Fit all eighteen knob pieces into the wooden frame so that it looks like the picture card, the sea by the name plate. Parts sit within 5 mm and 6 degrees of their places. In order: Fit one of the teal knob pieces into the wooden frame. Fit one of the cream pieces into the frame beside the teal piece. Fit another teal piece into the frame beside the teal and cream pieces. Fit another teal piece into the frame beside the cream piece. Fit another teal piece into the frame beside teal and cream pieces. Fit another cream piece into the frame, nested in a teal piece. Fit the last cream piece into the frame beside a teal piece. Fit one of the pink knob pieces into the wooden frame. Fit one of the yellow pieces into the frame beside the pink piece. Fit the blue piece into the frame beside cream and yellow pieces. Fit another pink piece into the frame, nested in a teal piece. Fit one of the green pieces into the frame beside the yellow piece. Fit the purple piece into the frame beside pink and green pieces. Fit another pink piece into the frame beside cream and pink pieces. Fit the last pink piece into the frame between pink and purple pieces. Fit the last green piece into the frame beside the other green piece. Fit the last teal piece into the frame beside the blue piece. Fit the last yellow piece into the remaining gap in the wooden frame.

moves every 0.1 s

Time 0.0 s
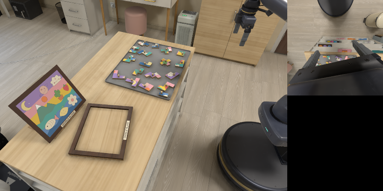C546 R618632477500600500494500400110e691601445

hold
B503501498
B510502492
R499500500 B520503484
B530505476
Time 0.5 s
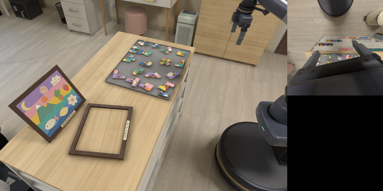C546 R613631480500600500490500400110e686601445

B539507470
B547507464
B554508457
B560509452
B563509450
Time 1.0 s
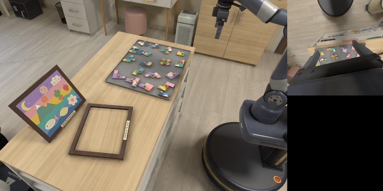C546 R592631495500600501475500403110e661601449

B565509448
B566509448
B565509449
B562509451
B559509453
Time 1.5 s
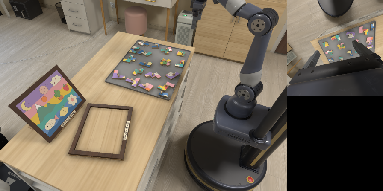C546 R570632519500600500456500410110e629601460

B553509458
B546507464
B539506469
B531505476
B520504484
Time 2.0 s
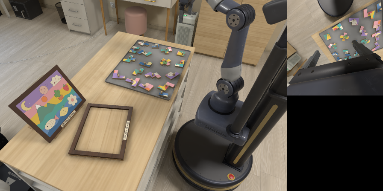C546 R559632535500600500446500416110e608601471

B510502492
hold
hold
hold
R500498500
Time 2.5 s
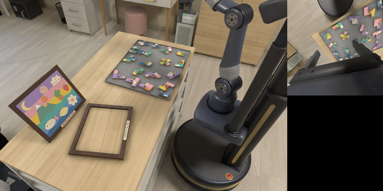C546 R559631536500600500445500416110e606601472

R501493500e500493500
R501487500e500486499
R501481500e500481500
R500476500e499480501
R500474500e499480502
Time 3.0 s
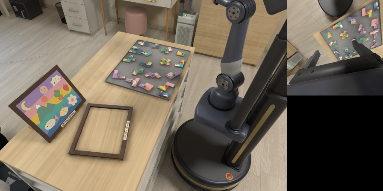C546 R559622536500600500445500416110e606593473

R501477499e499480501
R501479500e500480500
R500480500e500480500
R500480500e500480500
R501480500e500480500
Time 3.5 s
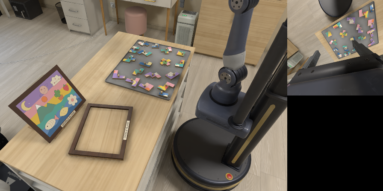C546 R559610536500600500445500416110e606582473

R501481500e500480499
R500482500e500480499
R500480500e500480500
R501479500e500480500
R501480500e500480500
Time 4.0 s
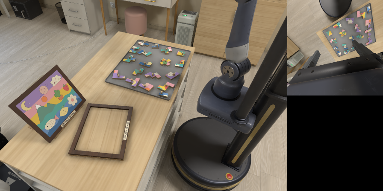C546 R559599536500600500445500416110e606571473

R500481500e500480500
R500483499e501479499
R501488499e502481498
R501494500
hold
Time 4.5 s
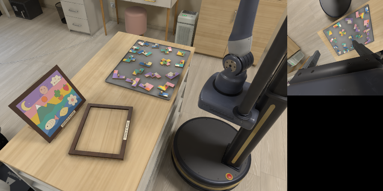C546 R559593536500600500445500416110e607562472

hold
hold
hold
R501501500500500500460
R501503500500500500460
R500507500500501500460
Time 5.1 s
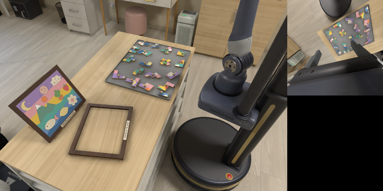C546 R559594536500600500445500416096e607562472

R499511500500502500460
R498516503500505500460
R495519507500510500460
R492524511500515500460
R489529513500520500463
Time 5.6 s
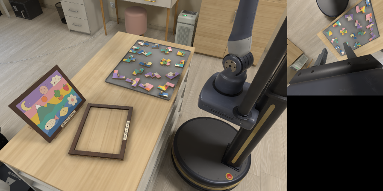C546 R556603539500600500433500425051e606562473

R488533515500523500500
R487537516500524500500
R487541516500525500500
R486545517501525501500
R487548517501525501500
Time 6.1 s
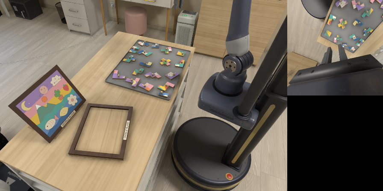C546 R548625548500600500407500463023e600565481

R487548516500524500500
R487550516500525500500
R487550516501525500500
R487550516501525500500
R487549517500525501500
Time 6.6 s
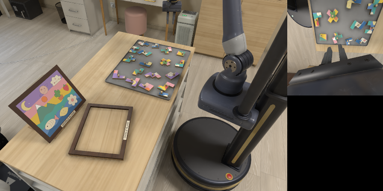C546 R541653557501600500400501510023e590572493

R487547516500524501500
R487545516501524500500
R487542516501525500500
R487539517500525501500
R487533517500524501500
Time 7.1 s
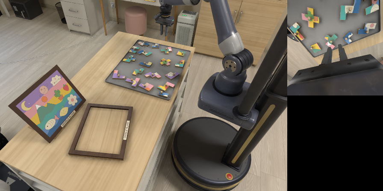C546 R533678566500600499416501554023e580584506

R488529516501524500500
R488525515501523500500
R489521513500521500500
R491517511500518500500
R494513508501513500500
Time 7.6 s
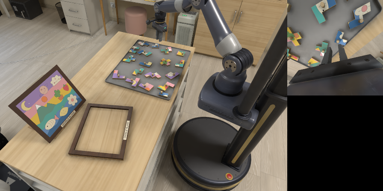C546 R526691574501600499445501584023e573596515

R497508504501507501500
R499504501
hold
R501500499500500500500
hold
hold
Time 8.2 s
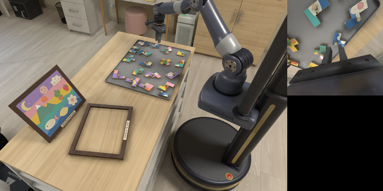C546 R525694575500600500451500587023e572598516

R500499500
hold
R500503500
R499511500
R499517501500499500500
